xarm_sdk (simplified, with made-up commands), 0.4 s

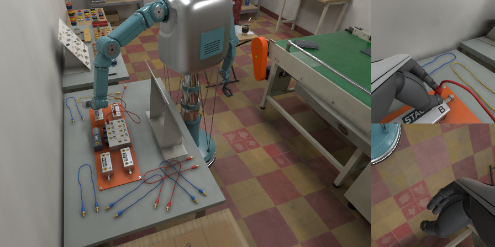R -21 -416 604, -68 -22 -70, 73 -11 -67, 25, tips 15 27 124, 21 67 125, 4 67 126. L 151 622 884, 55 -48 -69, -59 -80 8, 3, tips 12 -33 124, 16 -57 125, 7 -45 63. Base. Camera -1094 948 1795, 57 -48 -67, -63 -78 2
right.set_servo_cartesian([-21.2, -415.8, 603.9, -136.1, 13.6, 94.3])
right.set_gripper_position(221)
right.move_thumb(15.1, 26.8, 124.1)
right.move_index(21.1, 66.5, 125.2)
right.move_middle(4.2, 67.2, 125.6)
left.set_servo_cartesian([151.3, 622.4, 884.4, 173.1, -46.1, -31.6])
left.set_gripper_position(22)
left.move_thumb(11.9, -33.1, 124.2)
left.move_index(16.0, -56.7, 125.2)
left.move_middle(6.9, -44.6, 63.2)
base.move(0.0, 0.0, 0.0)

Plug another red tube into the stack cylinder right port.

right.set_gripper_position(224)
right.move_thumb(15.2, 26.7, 124.2)
right.move_index(21.0, 66.7, 125.3)
right.move_middle(4.2, 67.4, 125.0)
left.set_servo_cartesian([151.5, 622.2, 879.7, 171.4, -45.3, -30.5])
left.set_gripper_position(5)
left.move_thumb(14.5, -42.8, 121.7)
left.move_index(17.2, -48.5, 122.4)
left.move_middle(6.9, -44.6, 63.0)
